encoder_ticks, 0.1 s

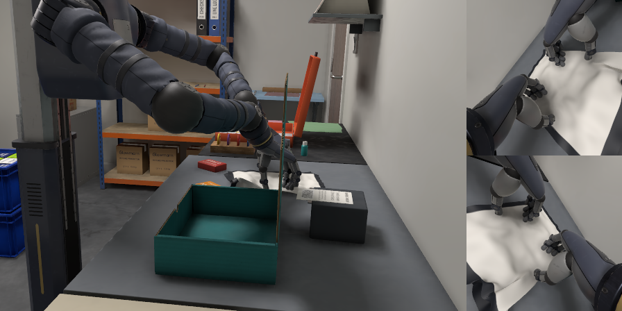R joints 60 25 -89 96 33 -54 50, 521 10 15, 1 0 -100, 83 55 0, 47, tips 15 16 124, 21 78 125, 4 78 125, -12 78 122, -28 81 109. L joints 69 47 -103 108 30 -46 65, 508 139 16, 0 0 -100, -92 39 0, 48, tips 15 -15 124, 21 -77 125, 4 -78 125, -12 -79 121, -28 -80 109. Torso joints 720. Base. Camera 522 -1161 386, -10 97 -24, 99 11 3
2728,2332,1035,3138,2425,1428,2621,47,15,16,124,21,78,125,4,78,125,-12,78,122,-28,81,109,2835,2578,874,3277,2394,1521,2790,48,15,-15,124,21,-77,125,4,-78,125,-12,-79,121,-28,-80,109,720,0,0,2048

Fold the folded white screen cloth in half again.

2726,2330,1033,3132,2427,1430,2619,47,15,16,124,21,78,125,4,78,125,-12,78,122,-28,81,109,2832,2577,873,3272,2392,1526,2789,47,15,-16,125,21,-78,126,4,-79,125,-12,-79,121,-28,-80,109,719,0,0,2048
